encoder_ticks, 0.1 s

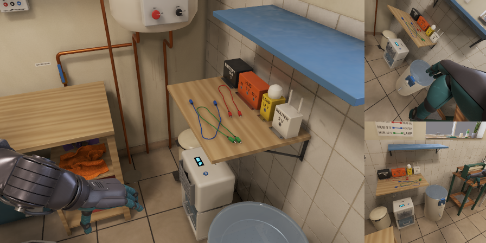R joints 66 96 80 34 -81 -66, 389 -492 181, 0 0 -100, 100 0 0, 93, tips 15 -10 122, 21 103 119, 4 105 123, -13 105 119, -28 102 98. Torso joints 699. Base. Camera 272 -908 722, 50 64 -58, 77 -63 -2
2794,3143,80,2431,1129,1292,93,15,-10,122,21,103,119,4,105,123,-13,105,119,-28,102,98,699,0,0,2048

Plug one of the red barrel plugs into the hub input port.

2794,3144,81,2431,1128,1292,93,15,-10,122,21,103,119,4,105,123,-13,105,119,-28,101,98,699,32,-13,2048
